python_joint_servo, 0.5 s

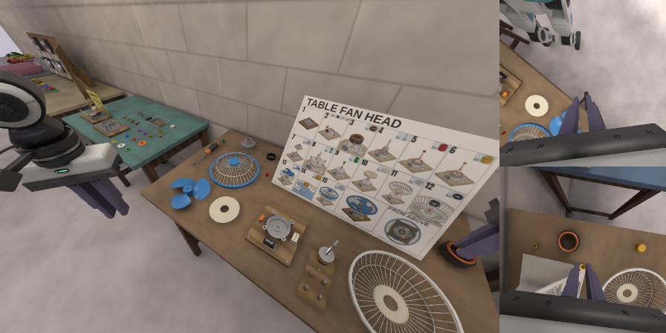R joints 99 102 -107 100 86 -82 -57, 304 -579 109, 1 -2 -100, -82 57 -2, 15. L joints 121 67 -113 119 103 -89 65, 381 300 229, 0 0 -100, -25 97 0, 17. Torso joints 396. Base. Camera 152 -3 570, 73 -3 -68, -4 -100 0
right.servo_j([1.736, 1.784, -1.868, 1.753, 1.495, -1.435, -0.988])
right.gripper.move(0.015)
left.servo_j([2.110, 1.165, -1.966, 2.083, 1.801, -1.561, 1.126])
left.gripper.move(0.017)
torso.move(0.396)
base.move(0.000, 0.000, 0.000)

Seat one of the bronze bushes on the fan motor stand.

right.servo_j([1.672, 1.630, -1.825, 2.008, 1.502, -1.439, -0.927])
right.gripper.move(0.000)
left.servo_j([2.109, 1.166, -1.966, 2.084, 1.800, -1.561, 1.126])
